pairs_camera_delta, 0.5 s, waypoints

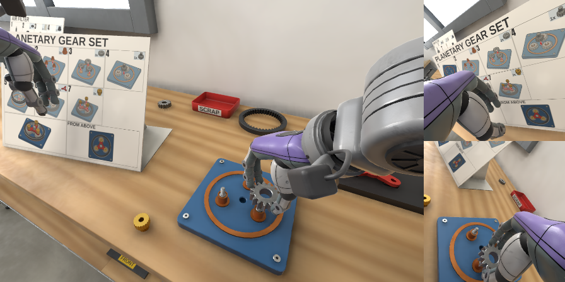R 85 83 312, 0 81 59, -37 -55 75, 41, tips 14 18 124, 24 74 125, 6 73 125, -10 43 56. L -319 -73 370, -1 81 59, 33 56 -76, 28, tips 15 -25 125, 24 -68 126, 6 -68 125, -10 -40 66. Base. Head 26 36. Camera 334, 0 -80 -59

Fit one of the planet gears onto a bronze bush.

R: position x=-3 y=+2 z=+4 rotation rx=+0.2 ry=-0.2 rz=+0.2 grip=-14 thumb thumb_x=+0 thumb_y=+12 thumb_z=-2 index index_x=-1 index_y=-6 index_z=-1 middle middle_x=+1 middle_y=-6 middle_z=-1 ring ring_x=+0 ring_y=+0 ring_z=+0 | L: position x=+1 y=+0 z=-1 grip=-1 thumb thumb_x=+0 thumb_y=+1 thumb_z=+0 index index_x=+0 index_y=+1 index_z=+0 middle middle_x=+0 middle_y=+1 middle_z=+0 ring ring_x=+0 ring_y=+0 ring_z=+0 | base forward=+0 left=+0 turn_left=+0.0
